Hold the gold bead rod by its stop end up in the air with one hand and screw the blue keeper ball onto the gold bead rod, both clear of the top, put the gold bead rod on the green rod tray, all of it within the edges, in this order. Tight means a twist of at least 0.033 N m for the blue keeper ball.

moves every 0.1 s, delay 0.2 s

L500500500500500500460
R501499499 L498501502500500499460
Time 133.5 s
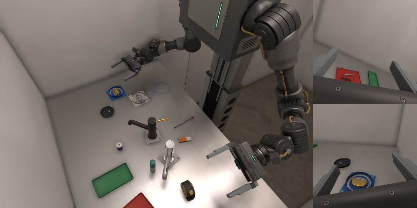C551 R447701477428507431432479570110e556676520 L548651309409507459459471586110e643666388

R502498496500500500460 L494502504500500497460
R505496491501500500460 L486504510501501493500
R507494484502499500460 L478506515502501490460
R511491475505498499460e512497491 L468510522503502485465
R514489466508497498460e514496497 L461513527503502481500
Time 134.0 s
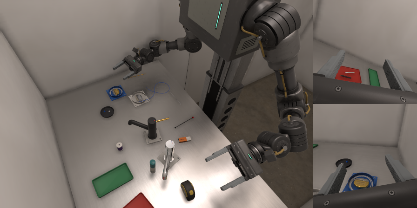C551 R449700475428507431432479570074e557676519 L545652312409513460458472586073e642666387

R517487458512495497473e513496504 L456514531504503478500
R518486451516493496500e508497505 L454514534504503477500
R518486451517493496500e501499501 L457513532504503479500
R516487454516493496500e496501496 L462512528503503481500
R515489458515493497500e492503492 L466511525504504482500
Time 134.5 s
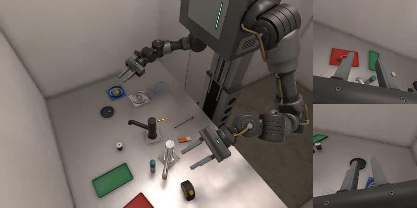C551 R456693454435526429425469558026e563675518 L523659328418546465454483587045e630664363

R512491465513493497500e488504492 L474509520503503485500
R510493472510494497500e489503491 L480508515503502488500
R508493478509495498500e490502490 L482506514503502490500e450459453
R508493480508495498500e490502490 L482504514503503491500e450453456
R508493479508495498500e488503492 L483505514502503490500e450447459
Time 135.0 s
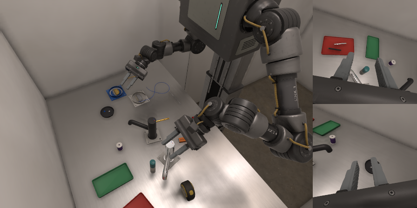C551 R462689438443543430418463544026e559676515 L511663337429564470454490588045e612648334

R508494477508495498500e485504492 L483507515503503490500e448442465
R508494476508495498500e484503491 L481507515503502489500e445443473
R508494476508495498500e482503490 L481507515503502489500e447450484
R509493476508495498500e481502488 L480506517503503489500e447458493
R510493476509494497500e476503488 L476507520504504487500e445464501
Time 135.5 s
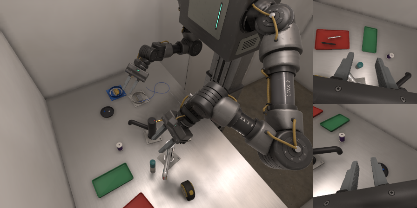C551 R466686426451555432413460530026e551677509 L501666345440576476456494590045e581619316

R511491472510493497500e470503484 L468509527505505483500e433465510
R510491473509493497500e467502484 L460511532506506480500e425463519
R508494478507495498500e469501489 L457512535507506478500e425462527
R504497488505497498500e477500495 L460510532507506480500e435464530
Re488500498 L466506529506506483500e446468531
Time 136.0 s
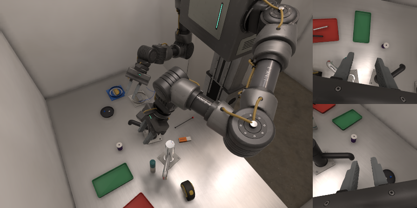C551 R470682415460566436410461516026e541678504 L487671356459590485462498592045e557605319

L476504522504504488500e460475527
Re501500500 L485503515503503492500e473484520
L491502508502502495500e485490512
hold
hold
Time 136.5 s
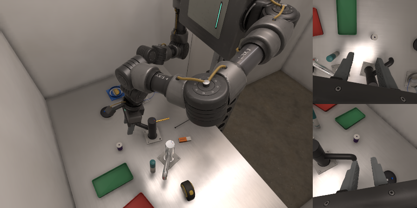C551 R471682413462568437409461513026e535678503 L474674367481598494469499595045e531591334

hold
hold
hold
hold
B500500497
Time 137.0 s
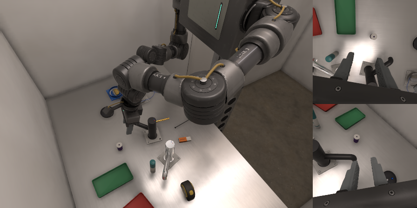C551 R471682413462568437409461513026e534678503 L473674367481598495469499595045e531590334

B501500488
B503500473
L499500502 B505500457
R498500502 L497500503 B506500443
B507500433
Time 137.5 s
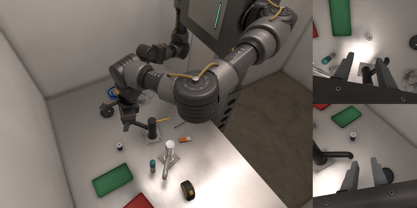C551 R468682417459568439410461518026e535678504 L468674372481598496473499596045e526590335

R499500502 B507499427
B507499424
B507499424
B507499430
B507500436
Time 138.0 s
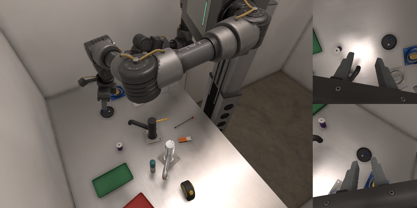C551 R455682449444568453418461542026e544678513 L442674405481598501500499600045e486590355

B506500447
B504500460
B503500475
L502499498
R501500498 L502499497
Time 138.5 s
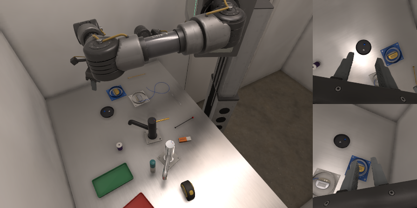C551 R451682470437568463426461555026e550678518 L431674429481598504518499598045e466590372

hold
R500500499 L500500499
hold
hold
hold
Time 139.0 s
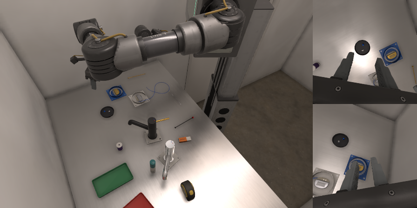C551 R451682470437568463426461555026e549678519 L431674429481598504518499598045e466590372

hold
L499505499500499499500
L498511499500497497500e498500506
L496522500501494494500e497502510
L493530500501491492500
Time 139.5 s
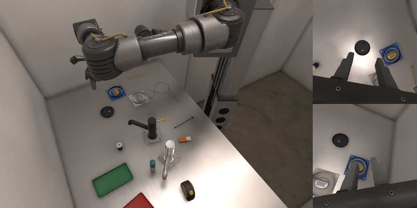C551 R451682469437568463426461555026e549678518 L431675428482598504517499599045e466591372

L491543499501488489500
L489550498501486487500
L488555498500485486500
L488555498500485486500e497533557
L491547499499487488500e500529563
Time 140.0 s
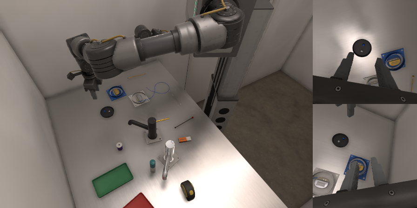C551 R451682470437568463426461555026e549678519 L427693428499600504498496600045e464599381

L492536499499489491500e506528565
L496528499499491493500e511529562
L495518499499494496500e514528553
L495507500e511519533
L496502501
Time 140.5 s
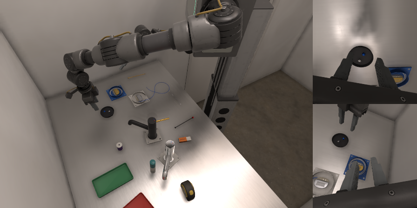C551 R451682470437568463426461555026e549678518 L423713427517599504478499598045e466614411

hold
hold
hold
L503502500500504502472e496494488
L506505500500508504500e491489470
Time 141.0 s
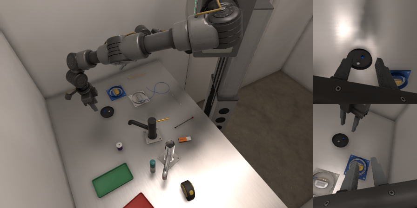C551 R451682470437568463426461555026e549678518 L422714427517599504477500597045e469619419

L509508500500515507500
L511510501501521510500
L513511502501525513500
L515512503501527514500
L515511504501523512500
